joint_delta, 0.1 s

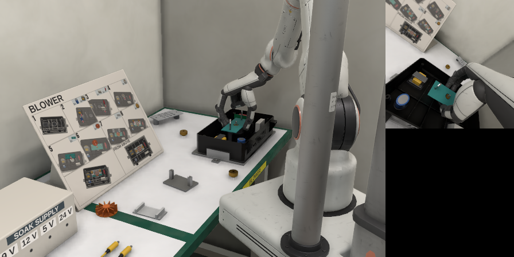R joints 32 29 106 44 47 -116, 615 -193 70, 1 1 -100, 87 49 2, 52, tips 21 29 176, 33 102 178, 9 103 177, -14 60 80, -31 59 73. Torso joints 505. Camera -547 705 632, 79 -49 -37, -53 -85 0

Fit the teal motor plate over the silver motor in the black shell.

R500503500506496495485t501507499i500496500m500497499r500500500l500500500
